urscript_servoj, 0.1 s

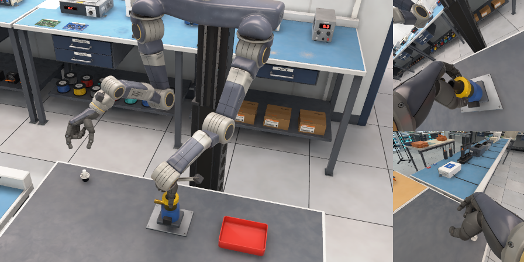R joints -61 12 69 116 -24 -71 63, 503 -266 244, 52 24 -82, 42 -91 0, 31, tips 15 15 124, 15 78 126, 6 44 74, -10 40 66, -22 39 60. L joints -9 50 -3 36 26 -116 -139, 485 84 122, 0 -1 -100, 90 43 -1, 52, tips 15 -12 124, 24 -79 126, 6 -80 125, -10 -41 66, -21 -39 60. Torso joints 797. Base. Camera 1399 536 1167, -75 -30 -60, -40 92 4
servoj([-1.0625, 0.2056, 1.1985, 2.0178, -0.4206, -1.2465, 1.0933]) # right
rq_move(173) # right
set_thumb([0.015, 0.015, 0.124]) # right
set_index([0.015, 0.078, 0.126]) # right
set_middle([0.006, 0.044, 0.074]) # right
set_ring([-0.010, 0.040, 0.066]) # right
set_little([-0.022, 0.039, 0.060]) # right
servoj([-0.1557, 0.8769, -0.0465, 0.6269, 0.4464, -2.0167, -2.4308]) # left
rq_move(116) # left
set_thumb([0.015, -0.012, 0.124]) # left
set_index([0.024, -0.079, 0.126]) # left
set_middle([0.006, -0.080, 0.125]) # left
set_ring([-0.010, -0.041, 0.066]) # left
set_little([-0.021, -0.039, 0.060]) # left
set_torso([0.797])
set_base([0.000, 0.000, 0.0000])

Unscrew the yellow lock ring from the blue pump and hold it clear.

servoj([-1.0616, 0.2066, 1.1982, 2.0173, -0.4207, -1.2464, 1.0922]) # right
set_thumb([0.015, 0.014, 0.124]) # right
set_middle([0.006, 0.043, 0.075]) # right
set_ring([-0.011, 0.040, 0.066]) # right
set_little([-0.021, 0.039, 0.059]) # right
servoj([-0.1573, 0.8867, -0.0530, 0.6102, 0.4439, -2.0166, -2.4462]) # left
rq_move(153) # left
set_thumb([0.015, -0.014, 0.124]) # left
set_index([0.024, -0.078, 0.126]) # left
set_middle([0.006, -0.079, 0.125]) # left
set_little([-0.021, -0.039, 0.059]) # left
set_base([0.000, 0.000, -0.0002])
